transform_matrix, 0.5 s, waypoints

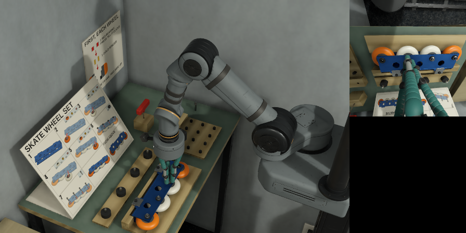R 453 148 63, -1 1 -100, -69 73 1, 8. Base. Camera -27 1135 1304, 32 -68 -66, -90 -43 1
matrix: -0.727 -0.687 -0.009 0.453 -0.687 0.727 0.005 0.148 0.003 0.010 -1.000 0.063; gripper: 0.008
base: 0.000 0.000 0.000

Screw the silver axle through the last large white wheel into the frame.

matrix: -0.983 -0.184 -0.004 0.453 -0.184 0.983 0.002 0.149 0.004 0.002 -1.000 0.063; gripper: 0.000
